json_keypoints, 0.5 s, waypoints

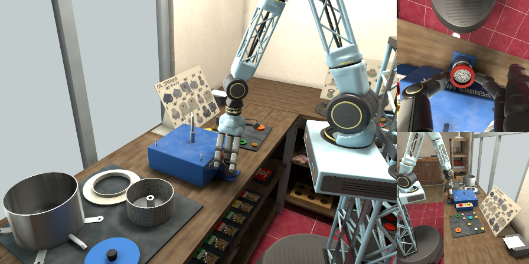R 452 -40 109, 1 2 -100, 11 99 2, 51, tips 0 -39 176, 30 108 170, 0 35 178, -30 96 176. Base. Camera 376 1022 755, 17 -87 -46, -98 -20 1
{"arm": {"points": [451.3, -42.2, 229.2, 448.4, -75.3, 108.6, 456.0, -5.0, 109.9], "thumb": [0.0, -39.4, 175.6], "index": [30.3, 107.9, 170.4], "middle": [0.0, 34.7, 177.8], "ring": [-30.3, 95.6, 175.6]}, "base": [0.0, 0.0, 0.000]}

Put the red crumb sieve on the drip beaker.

{"arm": {"points": [451.7, -42.0, 205.6, 448.9, -67.7, 85.1, 455.0, -12.2, 86.1], "thumb": [0.0, -29.5, 173.7], "index": [30.3, 108.0, 169.6], "middle": [0.0, 19.2, 174.0], "ring": [-30.3, 95.3, 175.8]}}
